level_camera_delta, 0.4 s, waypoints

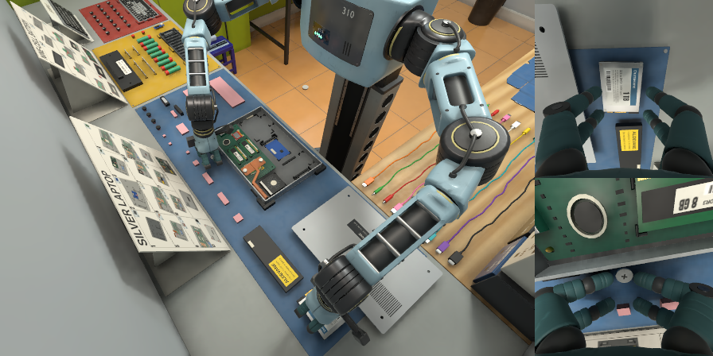R -210 755 563, -9 99 -5, 45 0 -89, 21, tips 19 -19 109, 19 18 109, -19 19 109, -19 -19 109. L 106 690 106, -1 100 0, -82 0 -57, 57, tips 18 36 131, 19 -36 131, -19 -36 131, -19 36 131. Base. Camera 750, -2 84 55, 100 2 0

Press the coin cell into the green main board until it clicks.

R500501500500500500485t500508500i500492500m500492500r500508500 L500500500500500500501t500500500i500500500m500501500r500500500 B500500500
